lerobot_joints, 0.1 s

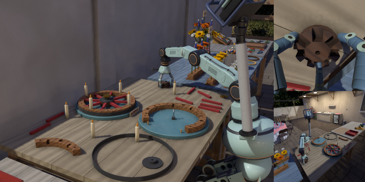R joints 28 56 35 6 79 66, 589 -324 21, 0 0 -100, -8 -100 0, 86, tips 0 -54 147, 42 24 146, -44 25 147. Torso joints 158. Base. Camera -268 1702 753, 45 -83 -34, -88 -48 1
{"j1.pos": 28.5, "j2.pos": 56.1, "j3.pos": 35.1, "j4.pos": 5.6, "j5.pos": 78.8, "j6.pos": 65.7, "grip.pos": 61, "thumb_x.pos": 0.0, "thumb_y.pos": -54.0, "thumb_z.pos": 146.6, "index_x.pos": 42.2, "index_y.pos": 24.3, "index_z.pos": 146.4, "middle_x.pos": -44.0, "middle_y.pos": 25.2, "middle_z.pos": 146.5, "t1.pos": 158.0, "forward.pos": 0.0, "left.pos": 0.0, "turn_left.pos": 0.0}

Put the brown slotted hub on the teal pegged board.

{"j1.pos": 27.4, "j2.pos": 50.7, "j3.pos": 41.4, "j4.pos": 5.4, "j5.pos": 77.7, "j6.pos": 65.7, "grip.pos": 50, "thumb_x.pos": 0.0, "thumb_y.pos": -38.2, "thumb_z.pos": 145.7, "index_x.pos": 20.9, "index_y.pos": 12.5, "index_z.pos": 142.4, "middle_x.pos": -22.9, "middle_y.pos": 13.3, "middle_z.pos": 142.7, "t1.pos": 158.1, "forward.pos": -0.2, "left.pos": 0.2, "turn_left.pos": 0.0}
